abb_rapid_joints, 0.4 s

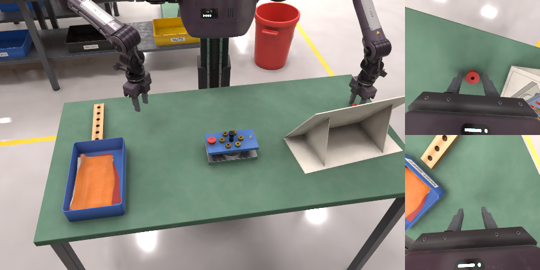R joints 106 80 -121 131 -76 -8 79, 322 -303 1021, 0 1 -100, -87 49 1, 42. L joints 79 103 -125 87 -45 5 1, 204 613 879, 0 0 -100, 96 28 0, 46. Torso joints 864. Base. Camera 1329 -88 1872, -70 1 -72, 3 100 -1
T_ROB_R: MoveAbsJ [105.8,79.7,-121.2,131.1,-76.0,-7.7,79.0], vmax, fine, tool0;
T_ROB_R: g_MoveTo 41.9;
T_ROB_L: MoveAbsJ [79.4,102.8,-124.8,86.9,-45.1,4.6,1.4], vmax, fine, tool0;
T_ROB_L: g_MoveTo 45.6;
Set_torso [864.1];
Set_base [0.0,0.0,0.0];

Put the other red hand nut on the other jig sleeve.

T_ROB_L: MoveAbsJ [79.4,102.7,-124.7,87.0,-45.2,4.4,1.5], vmax, fine, tool0;
T_ROB_L: g_MoveTo 6.5;
